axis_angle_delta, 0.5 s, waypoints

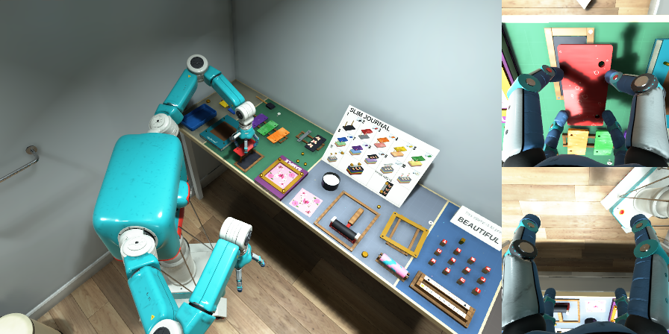R 352 -300 248, 1 -1 -100, 0 100 -1, 126, tips 0 -73 123, 72 0 123, 0 72 123, -72 0 123. L 390 361 94, -1 0 -100, -100 1 1, 69, tips 0 40 123, 43 0 124, 0 -42 124, -42 0 124. Base. Camera 379 -676 1194, 2 63 -77, 100 -4 -1

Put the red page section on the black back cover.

right position: 0.0 0.0 0.0
left position: 1.4 -1.9 -1.2; rotation: -0.39 -0.91 0.12 0.1; gripper: 5.4; thumb: 0.0 -2.7 -0.9; index: -3.9 0.0 -1.5; middle: 0.0 3.9 -1.5; ring: 3.9 0.0 -1.5
base: 0.0 0.0 0.0
